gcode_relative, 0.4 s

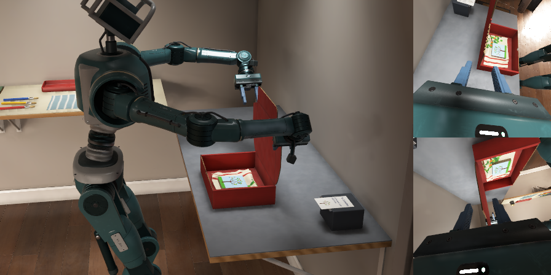R 583 -232 268, -2 77 -64, -100 -3 0, 46. L 573 258 265, 2 -76 -65, -100 -3 -1, 46. Base. Camera 122 -1897 996, 11 92 -38, 99 -12 -1

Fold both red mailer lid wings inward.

T1 G91 G1 X0.4 Y19.1 Z-19.0 A0.1 B0.0 C0.1 S35.8
T2 G91 G1 X2.4 Y-22.4 Z-19.1 A0.0 B0.0 C0.0 S35.8
